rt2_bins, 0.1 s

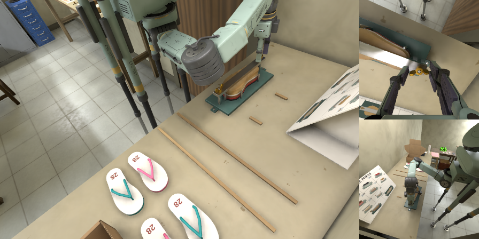R 518 243 104, 0 0 -100, -36 93 0, 49. Base. Camera 917 -437 632, -57 33 -76, 66 74 -17

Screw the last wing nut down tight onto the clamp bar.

0 128 128 128 127 127 171 152 128 128 128
